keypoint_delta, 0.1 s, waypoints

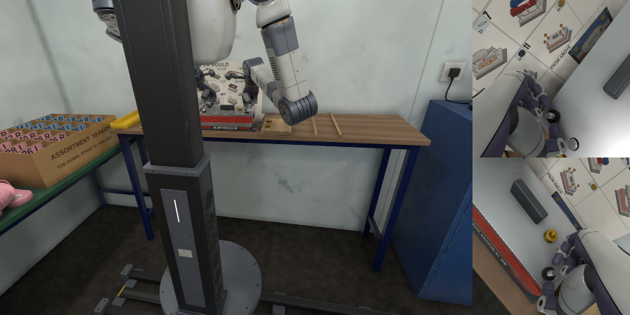R 38 329 1107, 2 99 -14, -14 14 98, 15, tips 17 26 106, 17 67 107, 7 44 72, -10 42 63, -22 40 56. L -155 329 1237, -7 99 -12, -53 -14 -84, 15, tips 18 -26 106, 17 -68 107, 6 -44 73, -10 -41 63, -22 -40 57. Base. Camera 1234, -2 45 89, 100 5 0

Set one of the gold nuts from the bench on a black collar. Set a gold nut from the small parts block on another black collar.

R500488501499501503501500494t500500500i500500500m500500501r500499502l501500500 L501488500501501504496500496t500500500i500500500m500500501r500499501l500500500 B500500500
